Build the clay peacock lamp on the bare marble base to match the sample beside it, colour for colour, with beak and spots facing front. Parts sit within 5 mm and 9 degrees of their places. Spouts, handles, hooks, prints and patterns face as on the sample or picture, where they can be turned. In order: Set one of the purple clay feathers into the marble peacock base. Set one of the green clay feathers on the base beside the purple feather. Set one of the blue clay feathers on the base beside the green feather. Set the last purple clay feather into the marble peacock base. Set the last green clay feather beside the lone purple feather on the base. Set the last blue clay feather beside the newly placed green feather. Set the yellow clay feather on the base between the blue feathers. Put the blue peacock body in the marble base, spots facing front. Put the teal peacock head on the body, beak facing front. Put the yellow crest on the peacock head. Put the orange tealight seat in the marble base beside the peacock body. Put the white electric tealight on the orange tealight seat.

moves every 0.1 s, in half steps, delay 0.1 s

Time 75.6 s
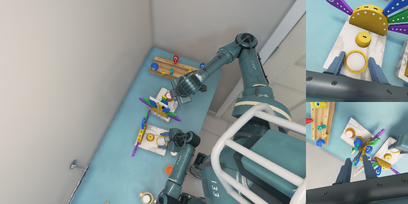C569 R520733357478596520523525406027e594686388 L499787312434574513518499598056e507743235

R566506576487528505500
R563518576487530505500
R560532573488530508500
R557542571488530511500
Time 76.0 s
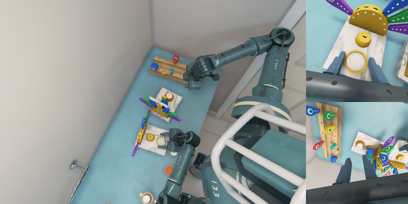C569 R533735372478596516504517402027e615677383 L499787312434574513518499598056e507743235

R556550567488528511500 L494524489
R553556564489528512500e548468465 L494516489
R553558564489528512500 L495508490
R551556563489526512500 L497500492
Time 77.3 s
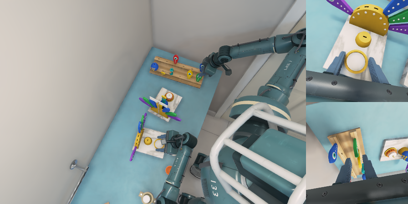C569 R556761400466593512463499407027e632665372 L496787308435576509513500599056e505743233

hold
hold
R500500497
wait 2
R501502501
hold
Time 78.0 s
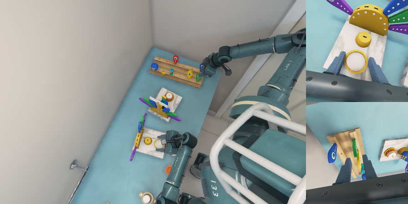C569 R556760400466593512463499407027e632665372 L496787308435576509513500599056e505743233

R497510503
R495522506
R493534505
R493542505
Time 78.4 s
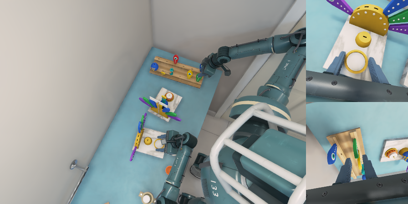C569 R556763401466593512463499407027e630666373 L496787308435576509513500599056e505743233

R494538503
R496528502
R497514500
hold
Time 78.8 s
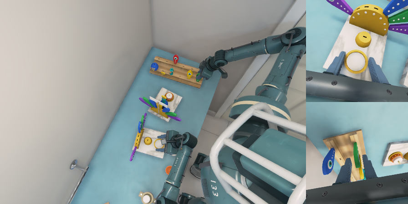C569 R554771401466593512463499407027e626670377 L496787308435576509513500599056e505743233

hold
R500500500500500500473
hold
hold
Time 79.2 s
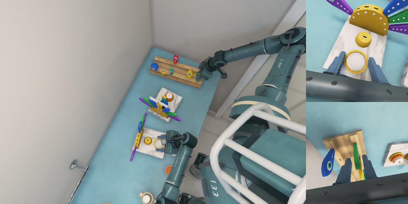C569 R554771401466593512463499407022e626670377 L496787308435576509513500599056e505743233

hold
hold
hold
hold
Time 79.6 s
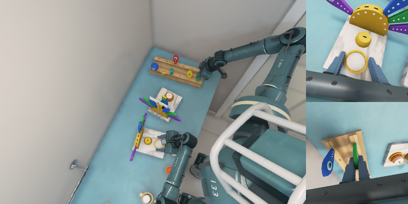C569 R554771401466593512463499407008e626670377 L496787308435576509513500599056e505743233

hold
hold
hold
R501498501
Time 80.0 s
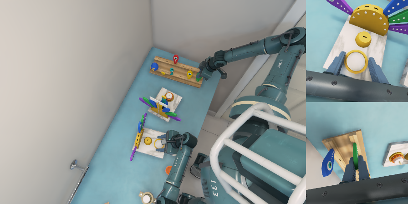C569 R554771401466593512463499407008e626670377 L496787308435576509513500599056e505743233

hold
hold
R501500501500500500500
hold
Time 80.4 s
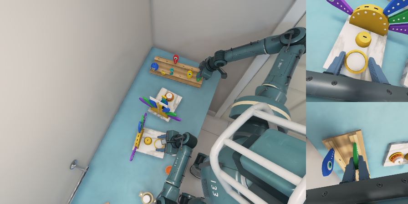C569 R554771401466593512463498407008e626670377 L496787308435576509513500599056e505743233

R500498500
R500488500 L501500499
R500474500 L501504499
R500458500 L501506499
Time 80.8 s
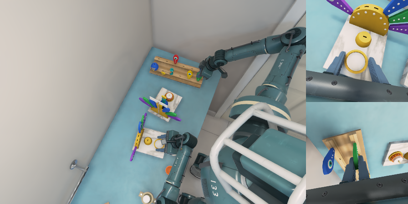C569 R554768402466593512463499407008e627669376 L496787308435576509513500599056e506744233

R498448496500498500500e525486482 L500510500
R489450476503492497500e519490485 L500516500
R478460450507484493500e510496492 L501522499
R467468429512478489500 L501526496499500499500
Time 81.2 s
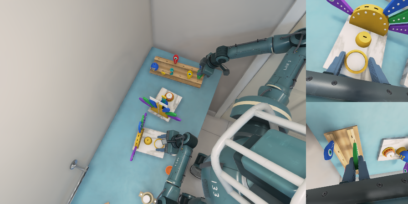C569 R553759398467594512467501406008e630666373 L496787308434575509512499599056e506743233

R459470417514474488500 L501528496
R457472413515472487500
R456474414513470485500
R453474415512470487500
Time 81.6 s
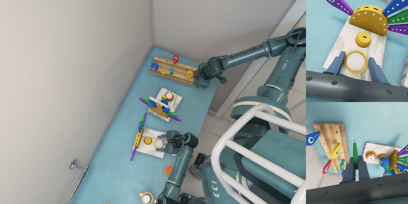C569 R544752379474595516488513402008e627668376 L496787308433573509512499599056e506743233

R453474415512472487500
R452474416512472487500
R448474418511470485500
R445474421511470485500
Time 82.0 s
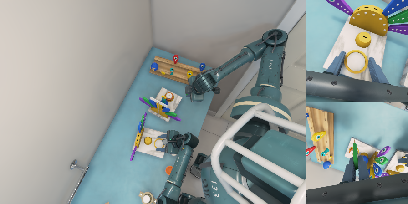C569 R533746359480596520511522403008e612680384 L496787308433573509512499599056e506744234

R444474422512472484500e348562513
R442476421510472482500e336544497
R439476421509472484500e336524478
R441476419509470484500e341490467
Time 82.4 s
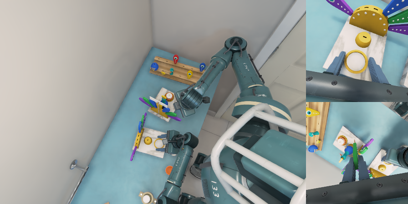C569 R521741341487596523535527410008e579693387 L496787308433573509512499599056e506744234

R441476419509470484500e348458454
R438480422508470483500e363438443
R435488423508470483500e376428431
R433500425506470481500e390430422
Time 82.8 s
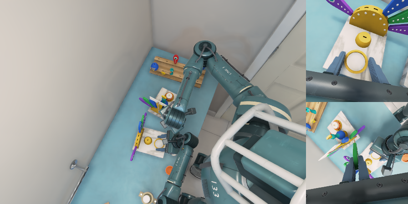C569 R507736323494596528558526423008e545686378 L496787308433573509512499599056e506744234

R430514428506468481500e406452413
R426528436506468481500e424488417
R425540440503470481500e435514417
R426548444502472480500
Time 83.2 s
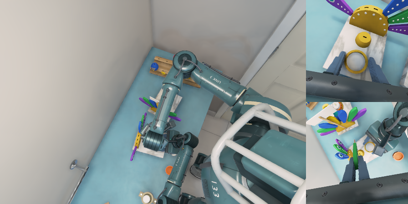C569 R492739307501595533578520440008e524676359 L496787308433573509512499599056e507743234

R427552447503472481500
R427556447503470481500
R428556448503470481500
R432554452502474483500
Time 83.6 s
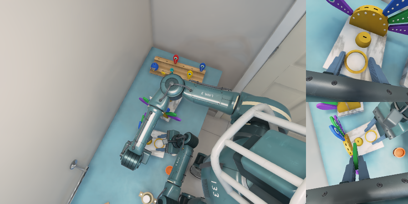C569 R474752294508593537592507462008e511684333 L496787308433573508512499599056e506744234

R442550463502476486500
R462540482501484490500
R483530501498492496500
R493518507499496499500
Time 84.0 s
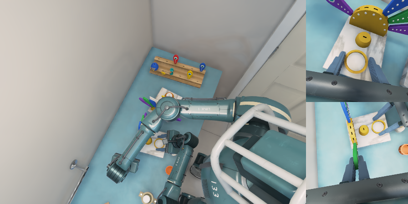C569 R465760289511591539596500473008e509690320 L496787308433573508512499599056e506744234

R499508504
hold
hold
hold
hold
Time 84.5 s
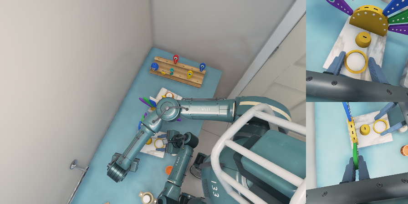C569 R465761289511591539597500474008e509691320 L496787308433573508512499599056e506744234

R496502502
R496504502
hold
hold
hold
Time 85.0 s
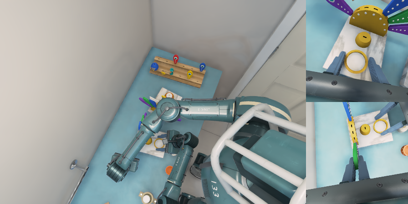C569 R465762289511591539596500474008e509691320 L496787308433573508512499599056e506744234

R499508507
R499514510497502500500
R499516513496502502500
R501516514496502502500
R502516513
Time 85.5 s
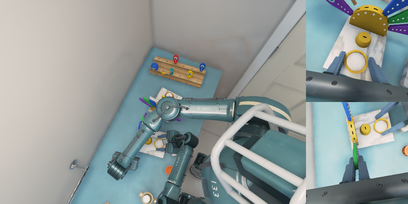C569 R465764291510592538596500473008e509692322 L496787308433573508512499599056e506744234

R501514511
R502514513
R502516515
R504522520
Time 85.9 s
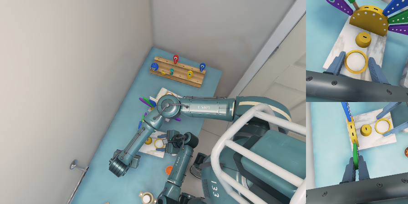C569 R466766293510592537596501473008e510693325 L497787308433573509512499599056e506744234

R504524520e502504510
R504522517
R502518513
R501516511
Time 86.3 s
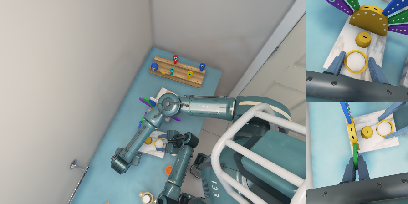C569 R466769296510592537596501473008e510694326 L497787308433573509512499599056e506743234

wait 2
R499512507
R499510504
R499506501
R497504500499500499519
R497504497
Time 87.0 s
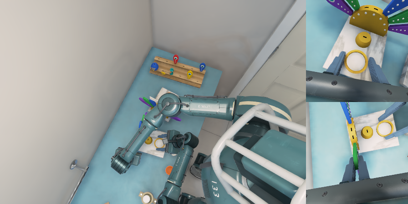C569 R467769296510592538596501472008e510694326 L497787309433573509513499599056e506744234

hold
hold
hold
hold
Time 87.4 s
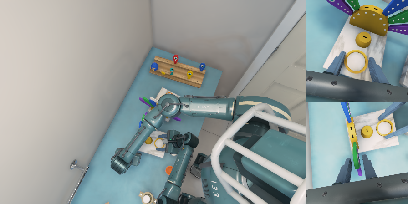C569 R466769296511592537596500472027e510694325 L497787309433574509513499599056e506744234

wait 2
R499488501
R499470501
R500448503500502503500
R507432507497504506500
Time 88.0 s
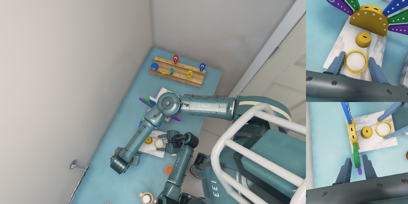C569 R466766296511592537596500472027e510692326 L497787309433574509513499599056e506744234

R531438528497512516500
R555454550495520523500e531456603
R564464558494524527500
R565464559494524530500
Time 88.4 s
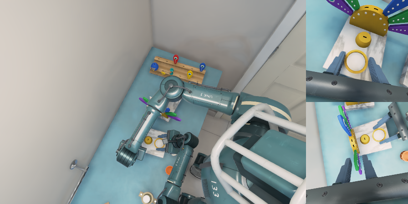C569 R473753301503594535593511464027e514683342 L497787309433574509513499599056e506744234

R564464561494524530500
R565466562494524527500
R567468563494524527500
R568470567493526526500
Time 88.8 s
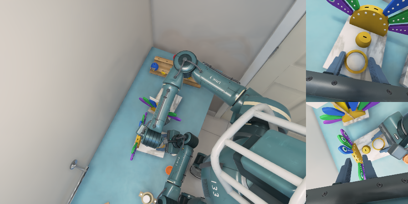C569 R488744314487594532580529448027e527678363 L497787309433574509513499599056e506744234

R570478572491528522500
R572486576491530516500
R572496579491530510500e619498565
R572504579489530506500e631500552 Le504500493
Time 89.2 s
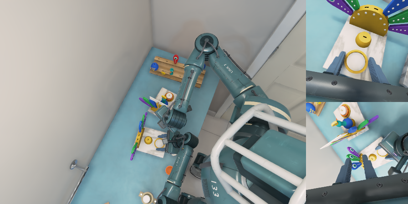C569 R504739329477593530561538431027e549676380 L497787309433574509513499599056e506744234

R572510579487530502500e641504541
R571514580487530502500
R569514582487530502500
R569514582486530501500
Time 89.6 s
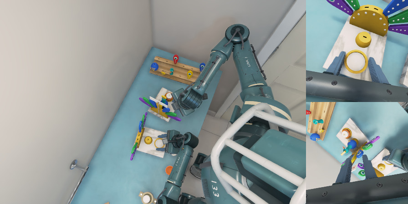C569 R520740347479594526542533415027e580677389 L497787309433574509513499599056e506744234

R568514583486528501500
R567516584487528502500
R564518585487530502500
R557520586486530504500e599504450
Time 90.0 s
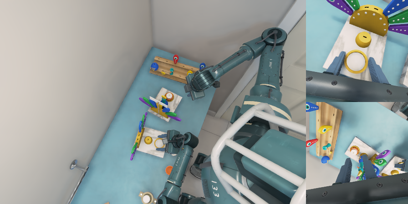C569 R536743365482596520522524405027e614679383 L497787309433574509513499599056e506744234

R551522589486530506500e582508451
R547524591488530508500e563510457
R542526594488530508500
R539528594489530509500
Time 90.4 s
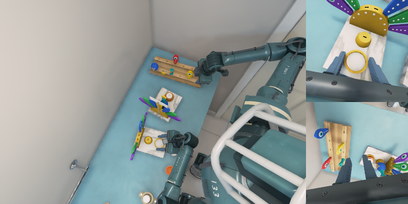C569 R550748387481597514495513401027e634680371 L497787309433574509513499599056e506744234

R537528596489528509500
R537528596488528511500
R534528588489528509500e501506499
R528530576490524508500e492510506
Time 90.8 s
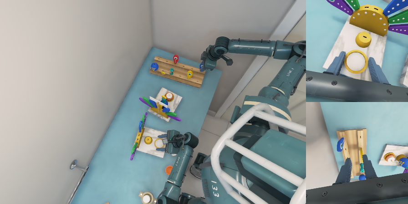C569 R558753406476597510476504403027e636680370 L497787309433574509513499599056e506744234

R514530550495514506500
R504528522499506501500
R499516507
hold
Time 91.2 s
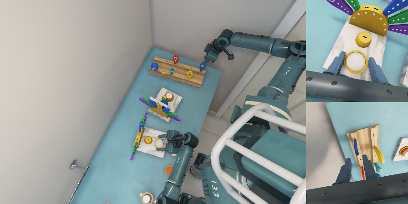C569 R563760418473596508464498407027e634681372 L497787309433574509513499599056e506744234

R499502501
hold
R499504501
R496512499501502499500
R493524496503504500500
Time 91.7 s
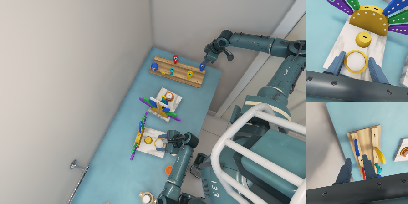C569 R563760418474596509464498407027e634681372 L497787309433574509513499599056e506744234

R493536499503504500500
R492544503
R492540503
R496530502
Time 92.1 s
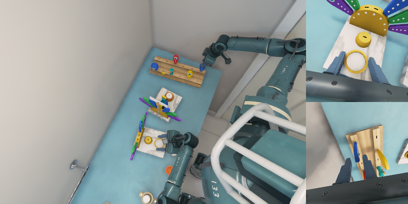C569 R561769418474596511462500408027e629680375 L497787309433574509513499599056e506744234

R499516501
hold
hold
R497502500500500500473
hold
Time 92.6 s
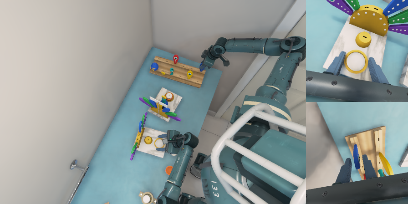C569 R561771418474596511462500408027e628680376 L497787309433574509513499599056e506744234

hold
hold
hold
hold
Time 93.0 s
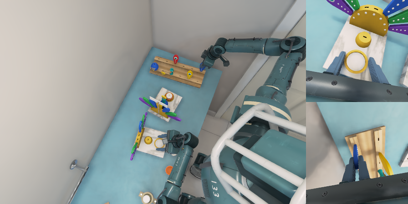C569 R561771418474596511462500408009e628680376 L497787309433574509513499599056e506744234

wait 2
R497488503
R497472503
R499458501
R497448497501500499500e525506482
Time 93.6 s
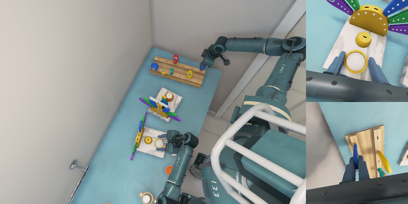C569 R561767418474596511462500408008e631680374 L497787309433574509513499599056e506744234

R485448475503492497500
R472452450507482495500
R464456430508476494500
R459458417510472492500
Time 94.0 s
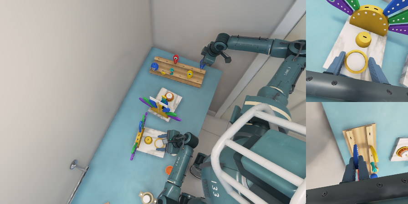C569 R558757412475596512468504405008e634681371 L497787309433574509513499599056e506744234

R456460414510470492500e493500505
R455460413510470492500e484502512
R455460413510470492500e474498520
R456464412508470491500e462498527
